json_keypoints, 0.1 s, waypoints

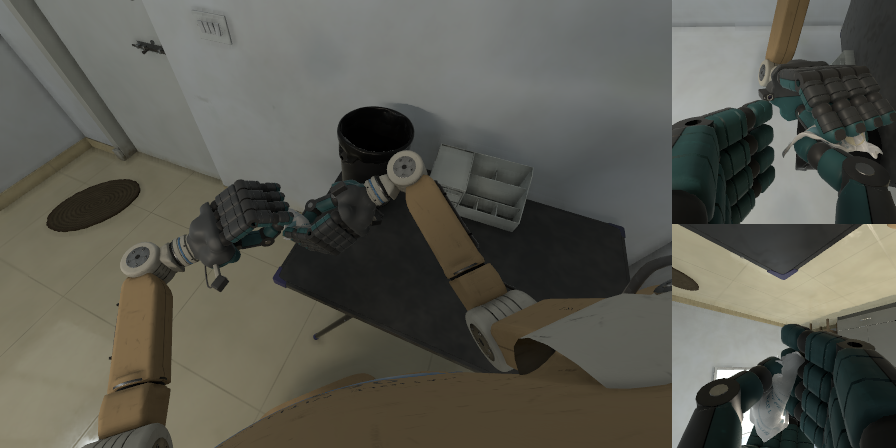R 467 -90 926, 8 85 -52, -100 9 -1, 0, tips 0 -12 181, 43 7 184, 14 7 184, -14 7 184, -43 7 184. L 484 -45 1006, 6 -99 11, -2 -12 -99, 23, tips 0 26 180, 43 -23 184, 14 -23 184, -14 -23 184, -43 -23 184. Camera 88 -27 1488, 55 -20 -81, -35 -94 0
{"right": {"points": [457.2, -191.6, 988.0, 477.2, -90.6, 925.6, 457.3, -88.8, 925.4], "thumb": [0.0, -12.4, 181.4], "index": [42.7, 7.2, 183.8], "middle": [14.2, 7.1, 183.8], "ring": [-14.2, 7.3, 183.9], "little": [-42.7, 7.1, 183.8]}, "left": {"points": [476.2, 73.6, 991.9, 483.5, -47.9, 984.2, 484.4, -42.9, 1026.9], "thumb": [0.0, 25.8, 180.2], "index": [42.7, -23.0, 183.6], "middle": [14.2, -23.0, 183.6], "ring": [-14.2, -23.0, 183.6], "little": [-42.7, -23.0, 183.6]}}

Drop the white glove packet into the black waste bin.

{"right": {"points": [456.8, -190.6, 989.3, 477.7, -90.3, 926.1, 457.3, -88.2, 925.9], "thumb": [0.0, 17.5, 164.5], "index": [42.7, -6.0, 178.1], "middle": [14.2, -6.0, 178.1], "ring": [-14.2, -5.9, 178.2], "little": [-42.7, -6.0, 178.1]}, "left": {"points": [475.0, 81.1, 992.8, 482.1, -41.4, 975.6, 483.7, -34.3, 1037.1], "thumb": [0.0, 38.4, 180.2], "index": [42.7, -31.2, 183.6], "middle": [14.2, -31.2, 183.6], "ring": [-14.2, -31.2, 183.6], "little": [-42.7, -31.2, 183.6]}}
